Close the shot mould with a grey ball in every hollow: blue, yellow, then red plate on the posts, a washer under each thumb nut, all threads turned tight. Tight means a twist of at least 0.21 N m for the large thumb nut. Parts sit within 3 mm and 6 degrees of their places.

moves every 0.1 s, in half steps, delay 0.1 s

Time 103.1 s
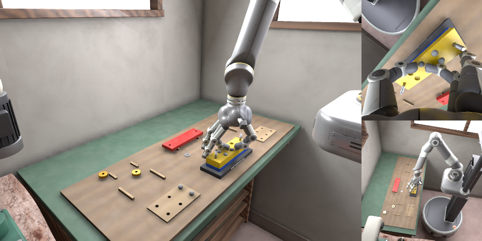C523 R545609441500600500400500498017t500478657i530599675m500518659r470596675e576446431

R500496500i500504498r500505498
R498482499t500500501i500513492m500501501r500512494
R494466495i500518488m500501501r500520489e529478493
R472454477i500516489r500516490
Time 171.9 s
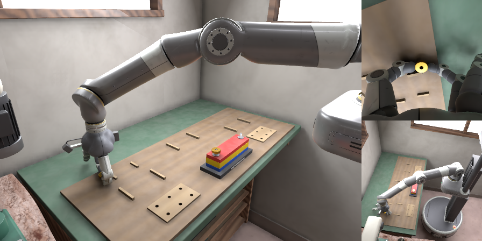C523 R435622419500600500449500586025t500474658i530624657m500523660r470623658e524513403

Rt500506497i500493506m500488494r500494505
Rt500507497i500491508m500488494r500491507
Rt500508497i500492506m500488495r500491507
R500492500i500492506r500494504
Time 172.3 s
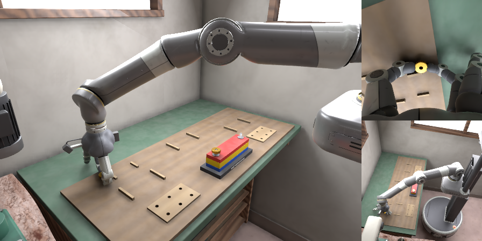C523 R435622419500600500449500586022t500475657i530615665m500520659r470612668e524513403

R502478501i500494504r500497502
R505450504i500498501m500488495
R515424507
R535414511
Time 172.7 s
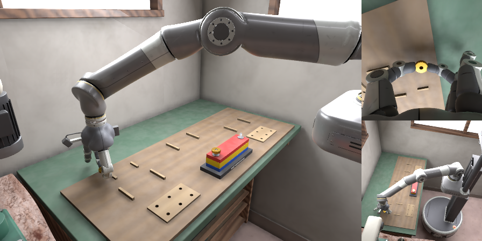C523 R436615419500600500449500586022t500475657i530605672m500521659r470606672e525507404

R556420517e538384526
R575438525i500504497r500502498e546390530
R590454530
R598470532
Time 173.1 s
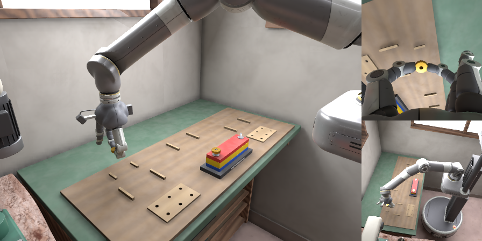C523 R452598425499600500449499586022t500475657i530602674m500520659r470603673e535477409

R600480533
R601490534
R601494534
R601498534
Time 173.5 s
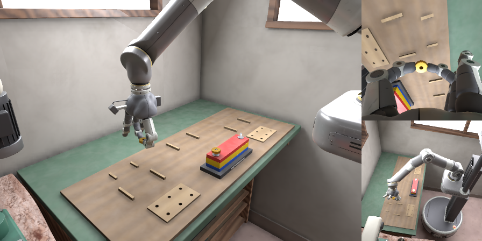C523 R471595431499600500449499586022t500475657i530602674m500520659r470602674e544464413

R601500534
R601500534
R603500535
R601500534
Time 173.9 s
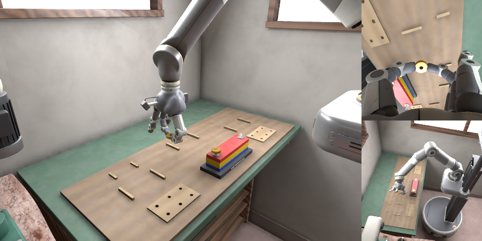C523 R494595439499600500449499586022t500475657i530601674m500520659r470602674e556454417

R601500534
R601498534
R601498534
R601500534
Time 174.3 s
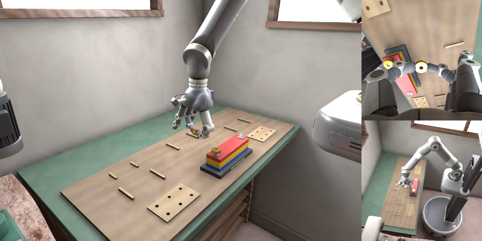C523 R516595446499600500449499586022t500475657i530601674m500520659r470602674e567446421

R601502534e555480524
R601502534
R601502534
R600502533
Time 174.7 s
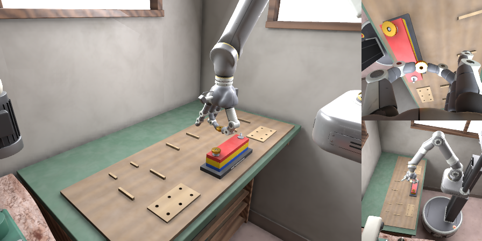C523 R539596454499600500449499586022t500475657i530601674m500520659r470602674e579441426

R595506532
R576510527500500497500
R553510518
R526508509
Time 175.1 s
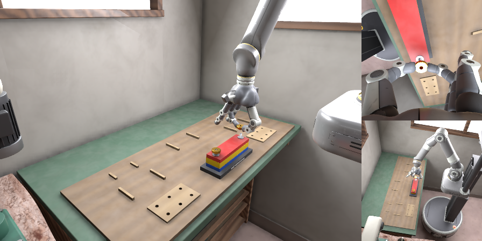C523 R557597460500600500449500586022t500475657i530601674m500520659r470602674e589439430

R510506503
hold
R500500500
hold
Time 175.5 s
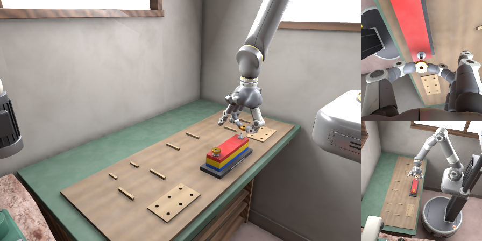C523 R560598461500600500449500586022t500475657i530601674m500520659r470602674e590440432

hold
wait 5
R492502494
R485504490
R486508491
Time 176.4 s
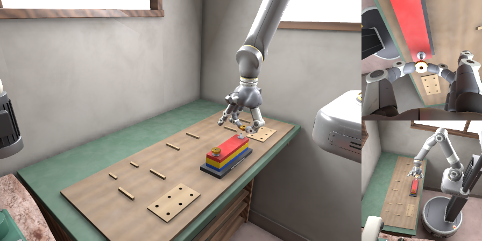C523 R559599460500600500449500586022t500475657i530601674m500520659r470602674e590440431

R491514495
R497516497
R498516499
R500514500500500503500
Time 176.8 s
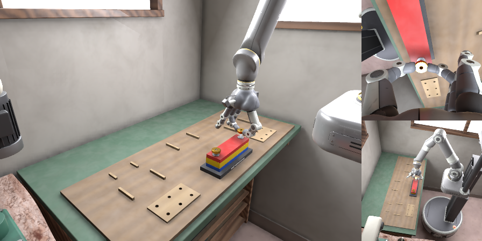C523 R557601459501600500449500586022t500475657i530601674m500520659r470602674e586442432

R500512500t500505498i500505497m500490496r500505497
R500508500500500500500t500502500i500502499m500496499r500502499
Rt500499500i500501500m500501500r500501500
Rt500498500i500499500m500502500r500499500
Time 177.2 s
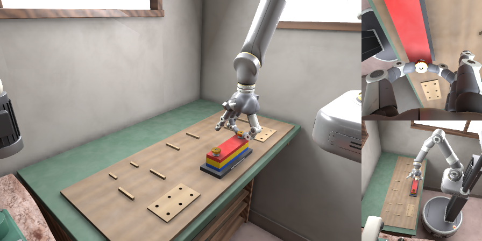C523 R557604459500600500449500586022t500475657i530602674m500521659r470603674e585443434

Rt500497500m500503500
Rt500496500m500504500r500498502
Rt500494500i500512493m500507500r500510494
Rt500496500i500516489r500516489
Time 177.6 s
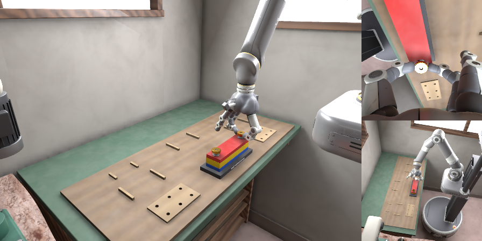C523 R557604459500600500449500586030t500471657i530602674m500525660r470601674e585444434

Ri500513491r500517488
Rr500513490
R500496500t500500501i500513489r500509492
R500484500i500511491
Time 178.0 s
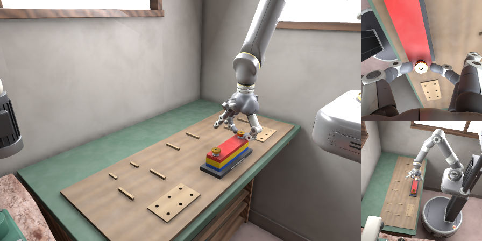C523 R557604459500600500449500586038t500468657i530614666m500530660r470620661e585443434

R500472500r500504497
R500468500
R502474501
R500486500i500501499
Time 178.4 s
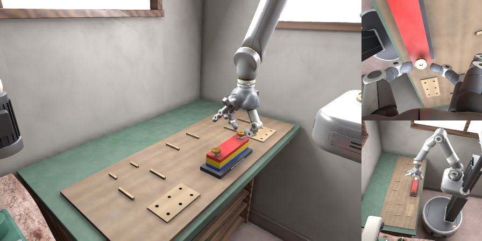C523 R557598459500600500449500586038t500468658i530624658m500530660r470623658e589439430

hold
hold
hold
Rt500498503i500502498m500502503
Rt500486512m500515513
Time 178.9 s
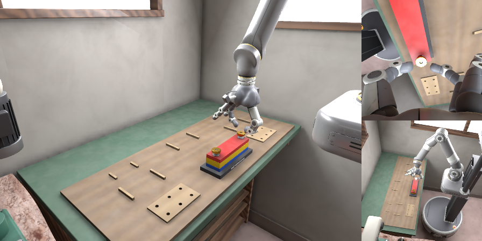C523 R557597459500600500449500586039t500468659i530623659m500530660r470625657e589439430

Rt500466519m500537519
Rt500449515m500546515
Rt500454507m500539506
Rm500526499
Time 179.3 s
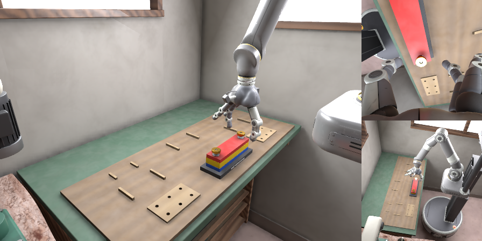C523 R557597459500600500449500586120t500429678i530623659m500572680r470625657e589439430

Rt500486497
hold
Rt500498499
R500500500500494500500t500507500i500502498m500491500
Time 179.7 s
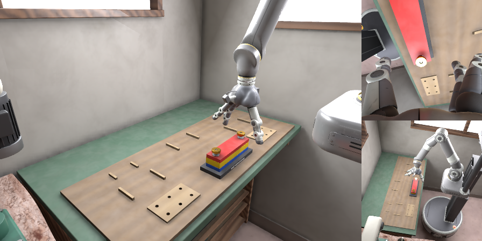C523 R557597459500600500449500586152t500408676i530623659m500590678r470625657e589439430

R500500500500482500500t500511500m500488500
R500502500500464500500t500511499m500489499
R503502500500444500500t500509499m500490499
R501502498500432500500t500507500m500489500
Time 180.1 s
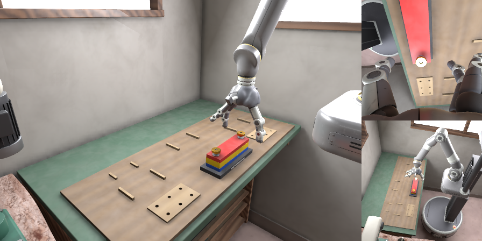C523 R557597459500600500428500569132t500420676i530622660m500576678r470625657e591440431

R500500500500426500500t500507500m500488500
R500500500500424500500t500507499m500487500
R500502500500424500500t500507499m500488500
R501502498500424500500t500507499m500488500
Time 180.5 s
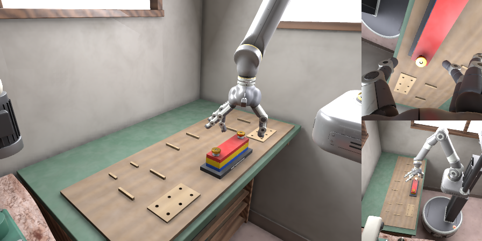C523 R557598459500600500403500525111t500428676i530622660m500562678r470625657e594440434

R500502500500424500500t500508500m500488500
R500502500500424500500t500509500m500488500
R500502500500424500500t500510500m500488500
R501502498500424500500t500510500m500488500
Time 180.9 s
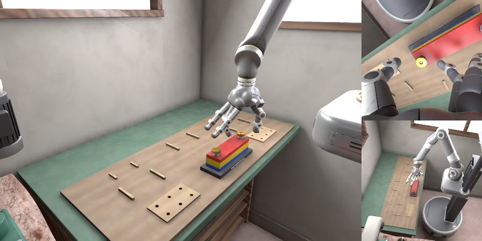C523 R557598459500600500409500459085t500438676i530622660m500546678r470625657e600442439

R501502498500424500500t500510500m500488500
R500500500500424500500t500510500m500488500e526512522
R500500500500424500500t500510500m500490500
R500502500500424500500t500512500m500495500
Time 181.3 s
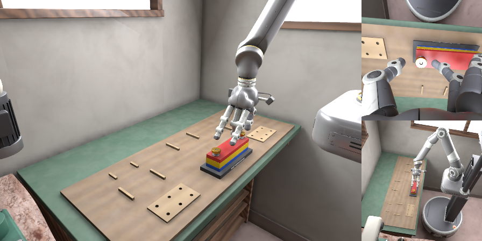C523 R557598459500600500441500419063t500447676i530622660m500534678r470625657e604443442

R500502500500424500500t500512500m500496500
R500502500500428500500t500512500m500498500
R500502500500438500500t500512500
R500502500500454500500t500501500m500498500
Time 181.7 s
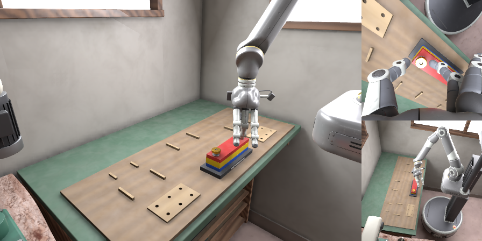C523 R557599458500600500499500400043t500462676i530622660m500529678r470625657e609446446

R500500500500470500500t500503499i500501499m500492498r500497503
R501500498500484500500t500505500i500503497m500495500r500500501
R501502498500494500500t500505500m500496500
Rt500504500m500497501r500501499
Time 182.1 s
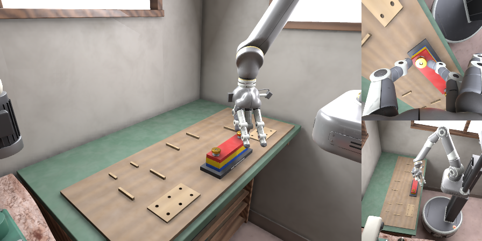C523 R557599458500600500515500401034t500466676i530621660m500523678r470624657e610447447

Rt500505500m500496500
Rt500505500m500501500
Rm500501500
R499500502t500505500
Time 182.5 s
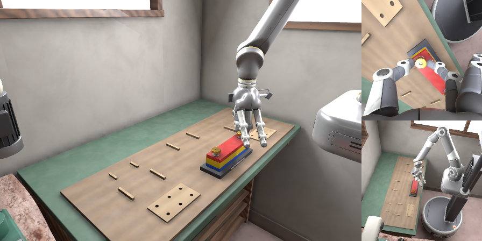C523 R557599458500600500515500401029t500471676i530621660m500523678r470623659e610447447

Rt500501500m500499500
Rt500504499i500502498m500492498r500500499
Rt500507497i500498501m500485495r500497503
Rt500510496i500494505m500482493r500493506
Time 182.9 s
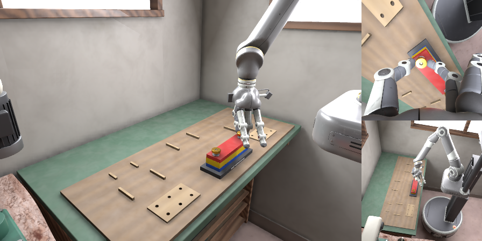C523 R557599458500600500515500401026t500472676i530620661m500522678r470621660e610447447

Ri500493505r500492506
Rt500511497i500494504m500483494r500492506
Ri500496503r500493505
Ri500499500r500493505
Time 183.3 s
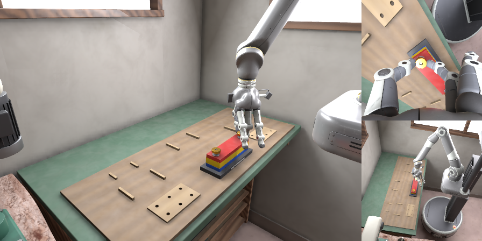C523 R557599458500600500515500401024t500473675i530607671m500521677r470611668e610447447

Ri500502499
hold
R500498500500520500500i500496502r500500499
R500498500500554500500i500498501r500501499
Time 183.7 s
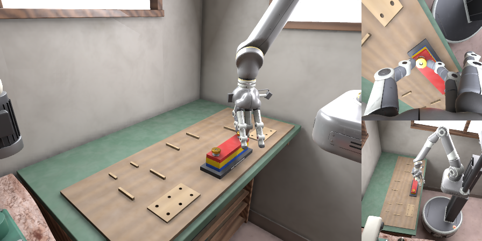C523 R557599458500600500509500400024t500474675i530608670m500521678r470606671e609447447

R500500500500584500500i500498501r500501499
R498500499500600500500i500496502r500495503
R498498499500606500500
R499498502500608500500
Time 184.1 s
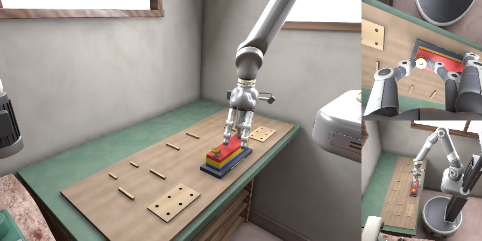C523 R557599458500600500449500414024t500473675i530604672m500521677r470605672e605445444

R499500502500608500500i500496502
R500500500500608500500
R500498500500606500500
R500500500500606500500i500497501r500499500e476494482
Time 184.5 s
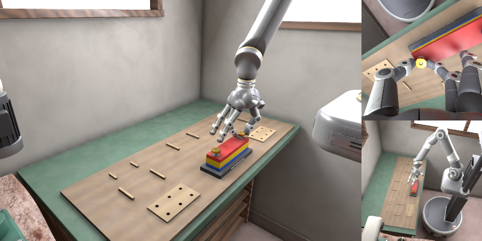C523 R557599459500600500402500480024t500473675i530599675m500521678r470602674e598442439

R500500500500608500500
R502498501500608500500i500498501r500498501
R500498500500606500500i500497501r500497501
R500500500500608500500
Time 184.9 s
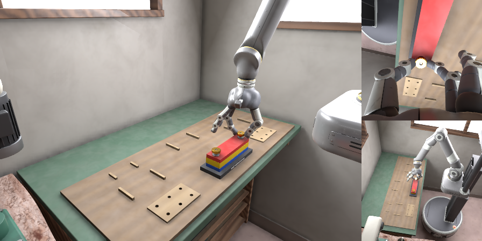C523 R557599459500600500425500567024t500473675i530596676m500521678r470600674e590441433

R502500501500608500500
R500498500500606500500r500497501
R501498498500606500500
R501500498500608500500
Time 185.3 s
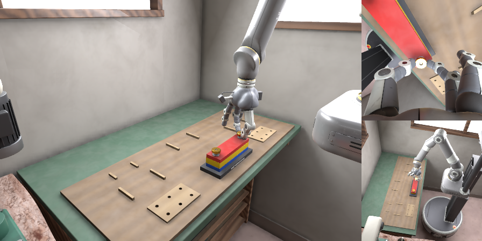C523 R557599459500600500489500599024t500473675i530594677m500521678r470596676e586440429

R501500498500608500500
R500498500500606500500
R501500498500606500500
R501500498500606500500
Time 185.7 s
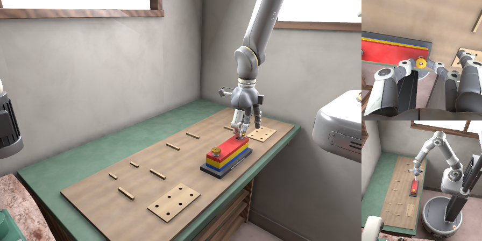C523 R558599459500600500574500568024t500474675i530594676m500521678r470595676e578440423

R500498500500606500500e473502476
R498498499501608498500
R498500499501608498500
R498500499500606500500
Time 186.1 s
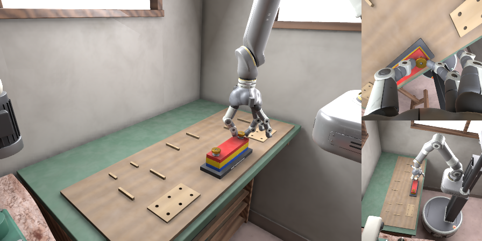C523 R558599459500600500600500491024t500474675i530594676m500521678r470595676e570442417

R500498500500598500500t500505498m500491497e477506478
R500498500500582500500t500499500m500499500
R500498500500554500500t500498500m500501500
R500500500500522500500t500497500m500503500
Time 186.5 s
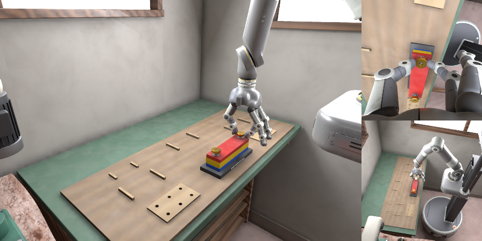C523 R557599458500600499576500435026t500473675i530594676m500522678r470595676e566443413

R500500500501504498500t500496500m500503500
Rt500498500
Ri500512494m500503500r500511494
R500500500500480500500i500517491m500503500r500517491
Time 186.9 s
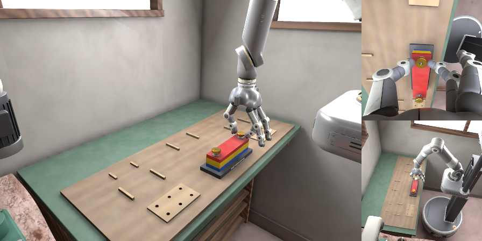C523 R557599459500600500575500434032t500470676i530594676m500525678r470595676e565443412

R502500501500444500500i500517490r500517490
R502500501500416500500i500516489r500515490
R500500500499402502500i500514490m500501500r500513490
R500500500499396502500i500510492r500510492
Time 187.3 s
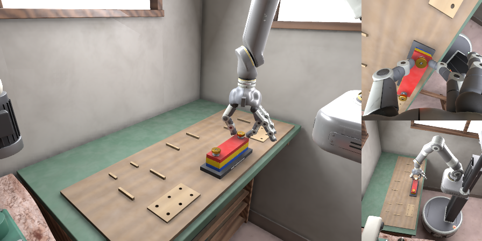C523 R558599459500600500599500485034t500470676i530618662m500528678r470618662e570442417

R500500503500394500500i500506495r500506495
R500500503500396500500r500503497
R499500502500396500500i500502498
R500500500500396500500r500501499
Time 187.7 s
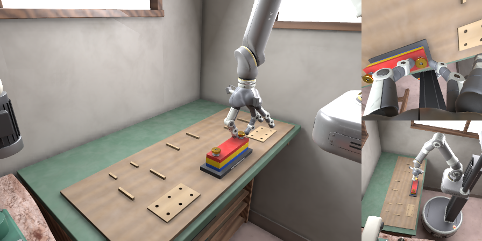C523 R557599459500600500579500562035t500470676i530624657m500528678r470624657e577441422

R500500500500396500500
R500500500500396500500
R500500500498396499500
R498500499498396499500
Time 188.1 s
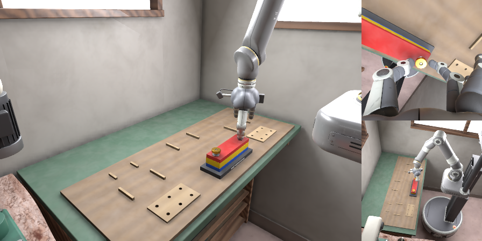C523 R557599459500600501519499598035t500470676i530624657m500528678r470625657e581440426

R497500500499394502500e536502529
R500500500499394502500
R500500500500396500500
R498500499500396500500
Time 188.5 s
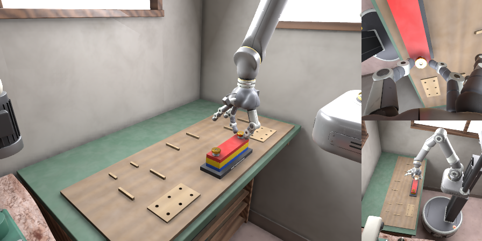C523 R557599459500600500433500574035t500470676i530624657m500528678r470625657e589441432

R498500499500396500500
R501500498500396500500
R501500498498396499500
R500500500500396500500
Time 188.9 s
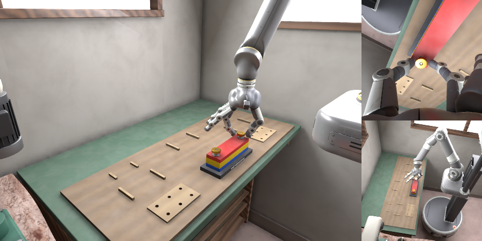C523 R557599459500600500400500502035t500470676i530624657m500528678r470625657e596442437

R500500500500396500500
R501500498500396500500e534510525
R501500498500396500500
R501500498500396500500
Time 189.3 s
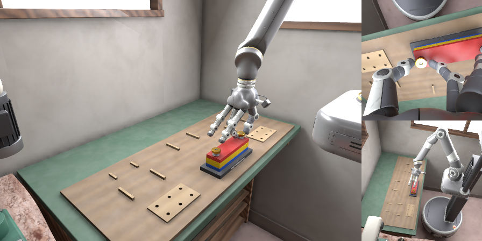C523 R557599459500600500423500437035t500470676i530624657m500528678r470625657e601443441

R501500498500396500500
R500500500500402500500t500504500m500495500
R500500500500418500500
R500500500500446500500t500504500m500495500
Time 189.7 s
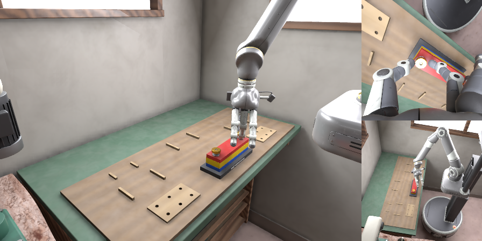C523 R557599458500600500495500400029t500472675i530624657m500525678r470625657e608446446

R500500500500478500500t500504500m500495500
Rt500499500m500495500
Rm500498500
Rt500504499i500499502m500494498r500498502
R500500500500520500500t500510497i500495504m500488495r500495504
